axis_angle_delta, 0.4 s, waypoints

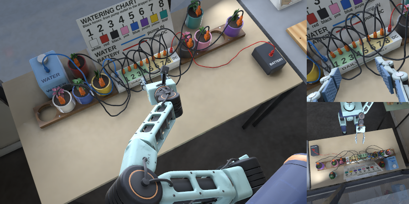R 515 37 225, 70 -14 -70, -20 -98 0, 69. Base. Camera 47 268 1200, 36 -18 -92, -45 -89 -1

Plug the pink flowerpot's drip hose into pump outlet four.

position: -2.3 -0.2 1.8; rotation: -0.30 0.95 -0.04 0.9
base: 0.0 0.0 0.0
